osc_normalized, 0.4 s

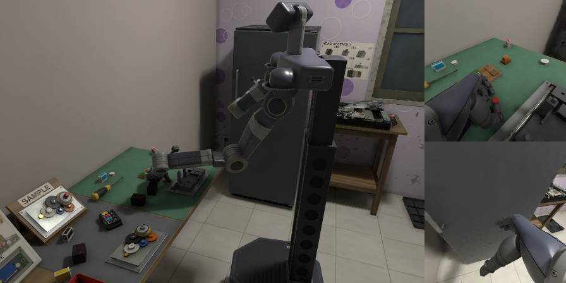R 180 -765 136, 40 -36 -85, -67 -75 0, 96, tips 15 -12 123, 21 106 124, 4 106 125, -13 107 122, -28 104 102. L 561 127 5, -23 -41 -88, -87 50 0, 12, tips 18 -28 106, 17 -66 108, 6 -43 74, -10 -40 66, -21 -39 59. Base. Camera 130 1273 733, 16 -90 -40, -98 -18 1

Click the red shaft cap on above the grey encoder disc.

[0.000, 0.000, 0.000, 0.000, 0.000, 0.000, -1.00, 0.000, 0.000, 0.000, 0.000, 0.000, 0.000, 0.000, 0.000, 0.000, 0.000, 0.000, 0.000, 0.000, 0.000, 0.000, -0.004, 0.000, -0.019, 0.000, 0.000, 0.000, 0.78, 0.002, -0.018, 0.001, 0.003, 0.015, 0.000, 0.000, 0.000, 0.000, 0.000, 0.000, 0.000, 0.000, 0.000, 0.000, 0.000, 0.000, 0.000]
